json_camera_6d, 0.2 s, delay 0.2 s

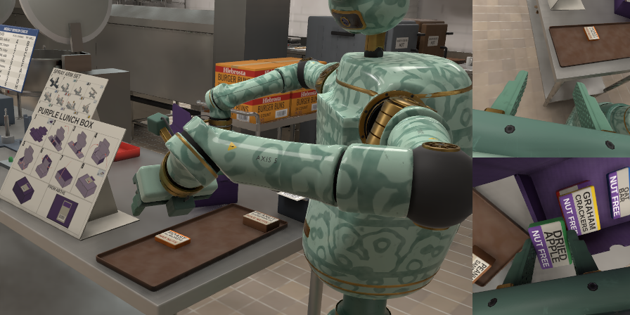R -52 32 1632, -4 96 27, -29 -27 92, 41. L -126 77 883, -38 40 83, 89 -9 45, 60. Base. Camera 1498, 4 -96 -28
{"right": {"position": [-0.052, 0.032, 1.632], "rotation": [-0.955, 0.040, -0.294, -0.294, -0.265, 0.918], "gripper": 0.041}, "left": {"position": [-0.126, 0.077, 0.883], "rotation": [-0.253, -0.911, 0.326, 0.889, -0.085, 0.450], "gripper": 0.060}, "base": [0.000, 0.000, 0.000]}

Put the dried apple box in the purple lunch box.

{"right": {"position": [-0.099, 0.005, 1.730], "rotation": [-0.923, 0.060, -0.379, -0.381, -0.270, 0.884], "gripper": 0.037}, "left": {"position": [-0.126, 0.077, 0.883], "rotation": [-0.253, -0.911, 0.327, 0.889, -0.085, 0.450], "gripper": 0.060}, "base": [0.000, 0.000, 0.000]}
